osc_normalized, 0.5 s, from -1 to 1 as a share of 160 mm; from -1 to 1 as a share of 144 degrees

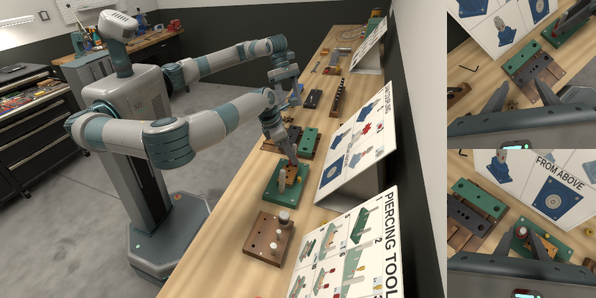R 691 63 66, 40 19 -90, 44 -90 1, 41. L 618 328 128, 37 -27 -89, -57 -82 1, 71. Base. Camera 815 -636 629, -41 70 -59, 89 44 -10

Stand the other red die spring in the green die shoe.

[0.017, -0.189, 0.465, 0.001, -0.004, -0.019, 0.36, 0.000, 0.000, 0.000, 0.000, 0.000, 0.000, -0.11, 0.000, 0.000, 0.000]
